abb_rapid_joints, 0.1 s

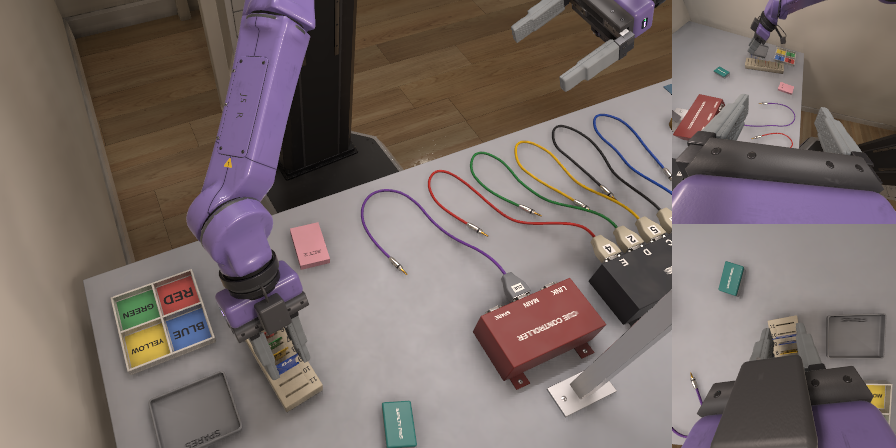R joints 109 -4 -40 69 -111 48 98, 680 -422 100, 49 4 -87, 7 -100 0, 34. L joints 133 28 35 89 39 -63 101, 544 33 321, -5 -87 -48, -100 4 4, 94. Torso joints 704. Camera 941 -494 780, -50 28 -82, 47 88 1
T_ROB_R: MoveAbsJ [109.3,-3.7,-39.6,69.3,-111.0,47.6,97.6], vmax, fine, tool0;
T_ROB_R: g_MoveTo 34.0;
T_ROB_L: MoveAbsJ [133.1,28.2,35.4,89.0,39.0,-63.0,100.8], vmax, fine, tool0;
T_ROB_L: g_MoveTo 94.0;
Set_torso [704.5];

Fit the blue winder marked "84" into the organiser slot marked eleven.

T_ROB_R: MoveAbsJ [104.7,-2.6,-40.4,62.5,-111.1,47.0,101.2], vmax, fine, tool0;
T_ROB_R: g_MoveTo 28.1;
T_ROB_L: MoveAbsJ [133.1,28.3,35.4,89.0,39.0,-63.1,100.8], vmax, fine, tool0;
